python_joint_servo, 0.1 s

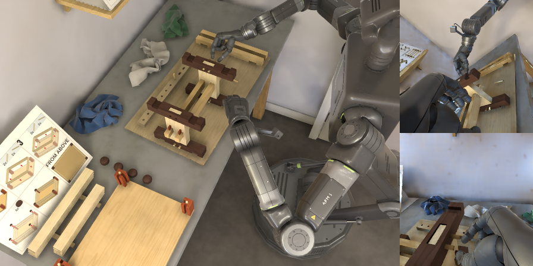R joints 70 61 -71 121 37 -49 101, 522 -154 219, 30 61 -73, 95 -28 16, 4, tips 15 33 124, 16 61 126, 7 43 70, -10 41 63, -22 40 56. L joints 43 58 -25 125 101 -60 -29, 386 136 262, 24 -37 -90, -18 89 -42, 41, tips 15 -19 125, 21 -74 126, 5 -75 126, -13 -75 121, -27 -77 110. Torso joints 292. Base. Camera 296 849 1223, 17 -53 -83, -97 -25 -3
right.servo_j([1.225, 1.064, -1.233, 2.120, 0.652, -0.864, 1.766])
right.gripper.move(0.004)
right.move_thumb(0.015, 0.033, 0.124)
right.move_index(0.016, 0.061, 0.126)
right.move_middle(0.007, 0.043, 0.070)
right.move_ring(-0.010, 0.041, 0.063)
right.move_little(-0.022, 0.040, 0.056)
left.servo_j([0.755, 1.017, -0.430, 2.190, 1.762, -1.054, -0.501])
left.gripper.move(0.041)
left.move_thumb(0.015, -0.019, 0.125)
left.move_index(0.021, -0.074, 0.126)
left.move_middle(0.005, -0.075, 0.126)
left.move_ring(-0.013, -0.075, 0.121)
left.move_little(-0.027, -0.077, 0.110)
torso.move(0.292)
base.move(0.000, 0.000, 0.000)

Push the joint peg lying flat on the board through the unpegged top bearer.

right.servo_j([1.284, 1.036, -1.239, 2.048, 0.854, -0.903, 1.693])
right.gripper.move(0.005)
right.move_index(0.015, 0.060, 0.126)
right.move_middle(0.006, 0.044, 0.073)
right.move_ring(-0.010, 0.040, 0.065)
right.move_little(-0.022, 0.040, 0.058)
left.gripper.move(0.040)
left.move_index(0.021, -0.075, 0.126)
left.move_little(-0.028, -0.076, 0.110)
